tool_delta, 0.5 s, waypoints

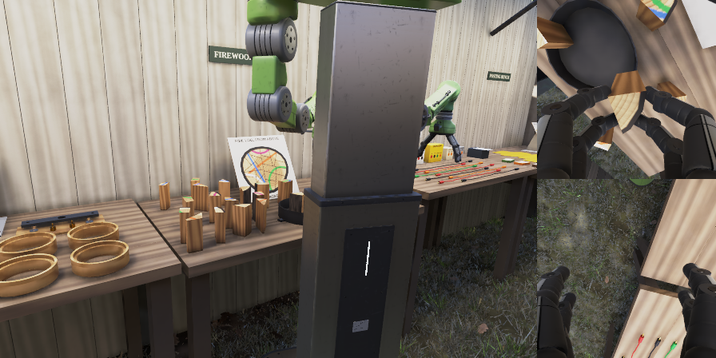R 698 233 1355, 0 100 0, -77 0 64, 126, tips 18 -74 147, 18 74 147, -18 74 147, -18 -74 147. L 217 269 1390, -1 100 0, 8 0 100, 34, tips 19 25 146, 18 -25 146, -18 -14 146, -18 14 146. Base. Camera 484, 1 25 97, 100 -2 0

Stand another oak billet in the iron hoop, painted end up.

R500501499500500499500i500500500m500500500r500500500 L499501564500500495486t500487495i500521493m500517493r500481492 B500500500
